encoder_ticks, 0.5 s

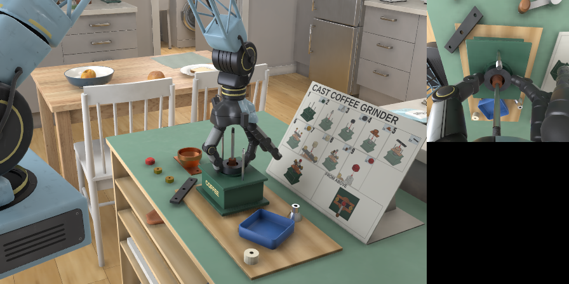R joints -16 42 -2 105 2 32 25, 690 156 900, 0 0 -100, 97 -23 0, 51, tips 0 -39 176, 30 119 162, 0 35 178, -30 118 162. Torso joints 565. Camera -69 -703 1445, 58 71 -39, 78 -63 0
1871,2531,2025,3248,2074,2416,2335,51,0,-39,176,30,119,162,0,35,178,-30,118,162,565

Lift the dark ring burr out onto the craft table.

1870,2474,2022,3246,2071,2475,2336,35,0,-14,168,30,104,172,0,-2,164,-30,103,173,565
